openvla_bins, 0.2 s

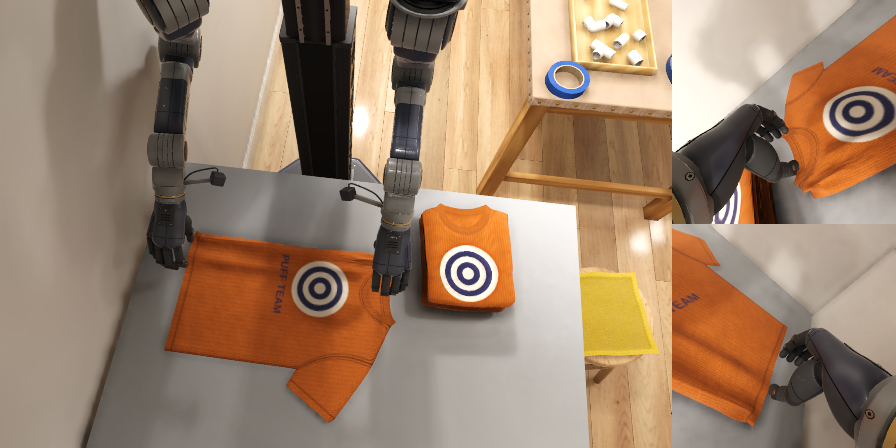R -332 58 1096, 0 50 86, -13 86 -50, 46, tips 15 16 124, 21 77 125, 4 78 125, -13 78 121, -27 80 109. L 96 109 1070, -1 50 87, 13 -86 50, 46, tips 15 -16 124, 21 -77 125, 4 -77 125, -13 -78 121, -28 -80 109. Base. Camera 1890, -1 -39 -92

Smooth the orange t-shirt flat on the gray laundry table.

125 148 121 135 128 128 124 128 128 128 128 128 128 128 128 128 128 128 128 128 128 128 125 148 120 136 129 127 124 128 128 128 128 128 128 128 128 128 128 128 128 128 128 128 128 128 128
